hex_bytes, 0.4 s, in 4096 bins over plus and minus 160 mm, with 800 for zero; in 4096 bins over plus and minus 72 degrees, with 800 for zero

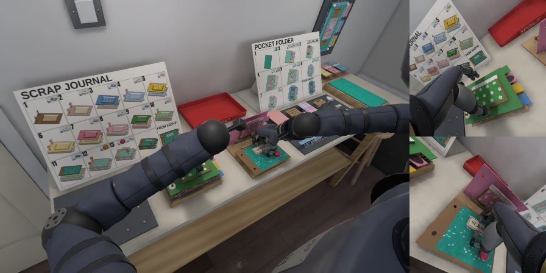R 236 577 543, 1 100 1, -55 0 84, 12, tips 18 27 107, 18 64 108, 6 45 62, -10 43 56, -22 42 51. L -17 506 420, -1 100 1, 58 1 -81, 84, tips 15 3 125, 24 -96 126, 7 -97 125, -10 -40 66, -21 -39 59. Base. Camera 598, 4 69 72, 100 -6 0

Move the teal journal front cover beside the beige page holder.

8047FD805800800800FFF80080080080080080080080080080080080080080080080480883A8008008001FA800800800800800800800800800800800800800800800800800800
